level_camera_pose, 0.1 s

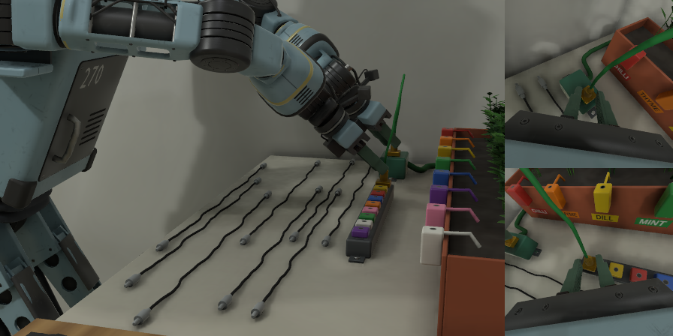R 252 312 1400, 71 69 13, 17 1 -98, 26. L 314 300 1606, 66 68 31, 44 -2 -90, 26. Base. Camera 386, 0 22 98, 100 0 0
R563578600571569513517501402026 L578575651566568531544498410026 B500500500

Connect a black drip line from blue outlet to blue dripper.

R558571597568572514520501402026 L574574649566568531544498410026
